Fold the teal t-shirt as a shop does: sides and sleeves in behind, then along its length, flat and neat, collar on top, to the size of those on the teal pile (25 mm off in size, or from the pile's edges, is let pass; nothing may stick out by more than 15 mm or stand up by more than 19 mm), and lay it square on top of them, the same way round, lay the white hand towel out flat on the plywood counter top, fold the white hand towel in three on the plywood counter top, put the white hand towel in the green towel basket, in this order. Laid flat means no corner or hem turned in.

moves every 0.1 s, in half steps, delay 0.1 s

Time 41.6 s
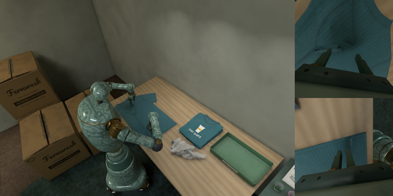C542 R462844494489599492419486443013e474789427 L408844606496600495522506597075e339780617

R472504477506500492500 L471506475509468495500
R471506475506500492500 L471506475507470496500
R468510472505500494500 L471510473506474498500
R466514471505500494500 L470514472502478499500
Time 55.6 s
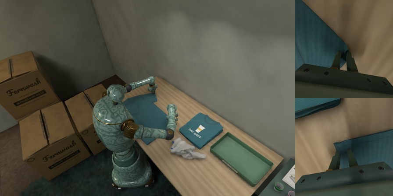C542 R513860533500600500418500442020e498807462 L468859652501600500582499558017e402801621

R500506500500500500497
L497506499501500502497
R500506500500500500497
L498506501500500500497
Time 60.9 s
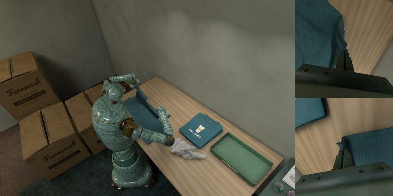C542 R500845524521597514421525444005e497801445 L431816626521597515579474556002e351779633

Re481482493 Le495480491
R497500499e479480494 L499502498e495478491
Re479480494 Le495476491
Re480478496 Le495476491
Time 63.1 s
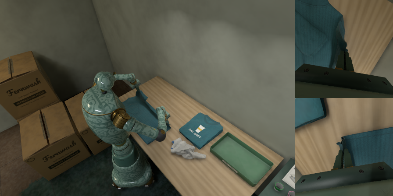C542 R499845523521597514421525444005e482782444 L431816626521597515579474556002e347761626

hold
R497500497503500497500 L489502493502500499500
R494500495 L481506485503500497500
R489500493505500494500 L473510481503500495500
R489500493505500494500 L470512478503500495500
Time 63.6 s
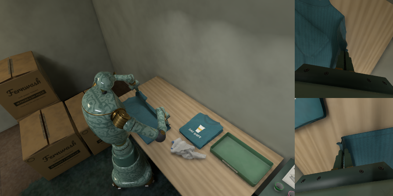C542 R498845523524596516422529445005e481783442 L427817623523596517578471555002e343760626

R489502493505500494500 L468516477505500494500
R489504491505500494500 L465522475504500492500
R486506490505500494500 L465526473503502495500
R486506490505500494500 L462528472503500497500
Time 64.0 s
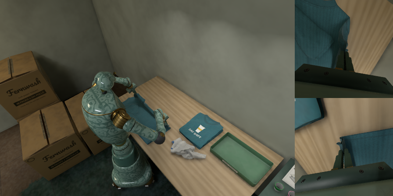C542 R496846521528594520423534446005e480784439 L420822618527594520577466554002e336758624

R486506490 L460536473501500497500
R484510490501500497500 L460542473501500497500
R484512490501500497500 L460546473501500497500
R484512488501500497500 L457548469501500497500
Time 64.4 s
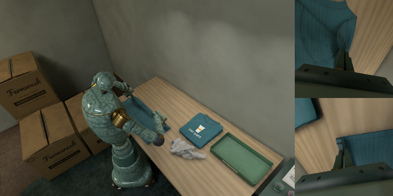C542 R493849519530593521424537446005e478786436 L411832612529593521576464554002e330758623

R484512488500500500500 L458546471500500500500
R486512490497500505500 L460544473497500505500
R486512490494500508500 L463542474494500508500
R486512490493500511500 L465538475493500511500
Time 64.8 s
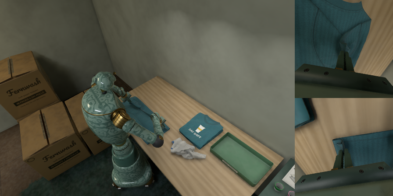C542 R489851516527594519423533446005e477786435 L403842606527594519577467554002e328759621

R487510491491500513500 L465534475491500513500
R487508491491500511500 L467532475491500511500
R489508491492500509500 L471530480493500511500
R489508493494500508500 L473526481495500510500
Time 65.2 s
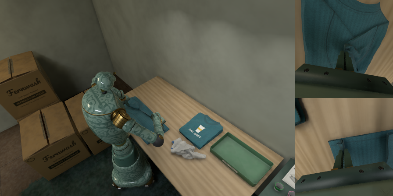C542 R487854514519597513421524444005e478786436 L396849601518597513580477556002e327762620

R492506494494500508500 L476522482494500508500
R492506494496500508500 L481518487495500506500
L489510493497500503500
hold
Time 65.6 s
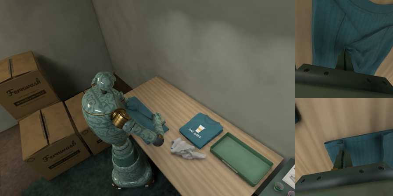C542 R485855513515598511419518444005e478786437 L392853598514598510581483557002e327763619

hold
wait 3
R499500498500500500513 L500500500500500500515
hold
hold
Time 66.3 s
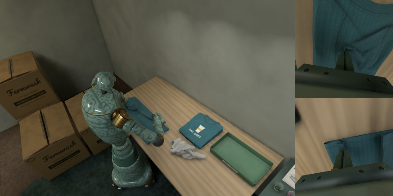C542 R485855513515598511419518444018e478786437 L392854598514599510581483557018e327763619

R500498500
hold
hold
hold
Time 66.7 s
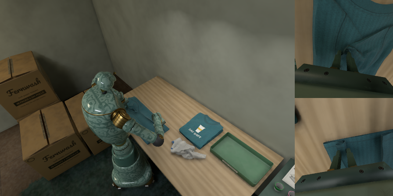C542 R485855513515598511420518444018e478786437 L392854598514599510581483557017e327763619

hold
hold
hold
R497492499497500503500 L497490497499502503500
R495484497495500506500 L492482496497506505500
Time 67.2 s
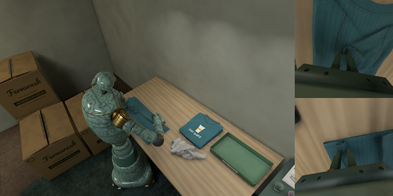C542 R485855513514598510419518443018e478786437 L392853598514599510581483557017e327763619

R492478496495500506500 L492478496498508507500
R492476494494500506500 L490476495496508508500
R494476495494500508500 L492476494496508508500
R494480495496500508500 L492482496497508505500
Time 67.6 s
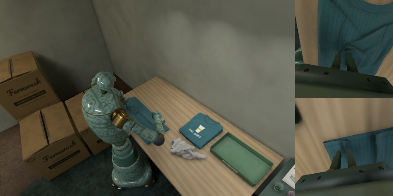C542 R484850512510599506419512443018e480784438 L390848597509599507585489552017e327760621

R497488497 L495490497497504503500
R498496501498500501500
hold
R500500500
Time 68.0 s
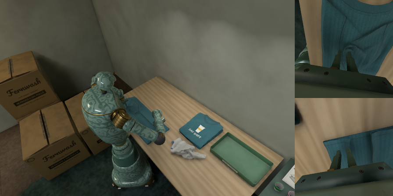C542 R483848512507600505419508443018e481783438 L389847596507600505586491550017e327758621

hold
hold
R504500501500500500496 L509498503501508502540
R509500503 L521498508501516502540
R512500505501500502500 L527500513501518502540
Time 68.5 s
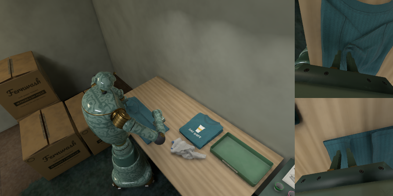C542 R484848512507600504419508443014e481783439 L391846597507600505588492546043e328760621

R513498507499500503500 L528500515501520502520
R514498506 L528500515501524502500
R514500506499500503500 L530500516499526503500
R514500506 L532500515499528503500
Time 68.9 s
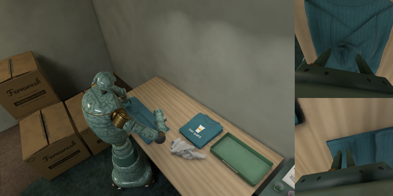C542 R487848513506600503418507443014e482783441 L397847600506600504595493531077e332763621

R515500508 L533500517501530502500
R514500506499500503500 L532502515501532502500
R514500506 L532502515499534503500
R514500504499500503500 L530500516499534503500
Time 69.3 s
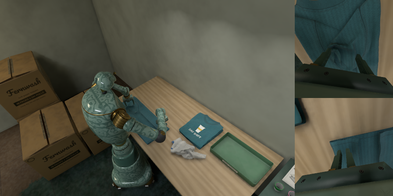C542 R490848515504600503418505442014e482782443 L404847604505600502600495507077e338766622

R512500505499500503500 L528500515501534502500
R512502505499500503500 L524502511501536502500
R509502503 L522502510499536503500
R507502502499500503500 L518502511499534504500
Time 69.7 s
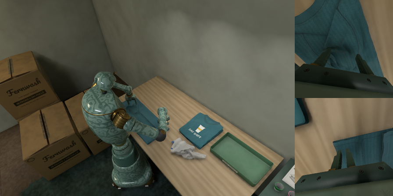C542 R493849516502600502418502442014e483782445 L410847607503600501598497480077e343768622

R506502500 L515502508501534502500
R504502499498500501500 L510504505501532502500
R501502497498500501500 L508504504499528503500
R501508497 L507508502500520500500
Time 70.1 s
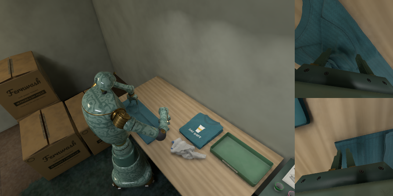C542 R494849516501600500418501442014e483782446 L413848609500600501590500456077e346770622

R502512499 L505512503500512500500
R499516498 L501516502500508500500
R499518498 L501518502500508500500
R499518498 L501518502500508500500
